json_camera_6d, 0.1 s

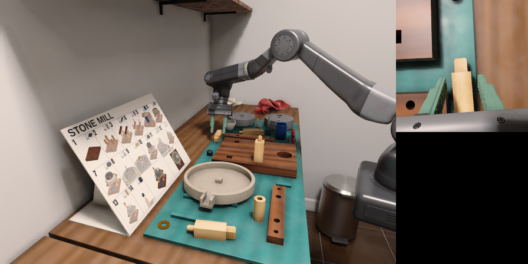R 91 -5 1156, -9 100 -3, -96 -8 27, 44. Camera 1258, -2 -94 -35
{"arm": {"position": [0.091, -0.005, 1.156], "rotation": [-0.268, -0.056, -0.962, -0.959, -0.080, 0.272], "gripper": 0.044}}

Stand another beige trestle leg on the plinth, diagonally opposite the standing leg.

{"arm": {"position": [0.091, 0.007, 1.160], "rotation": [-0.268, -0.056, -0.962, -0.959, -0.080, 0.272], "gripper": 0.044}}
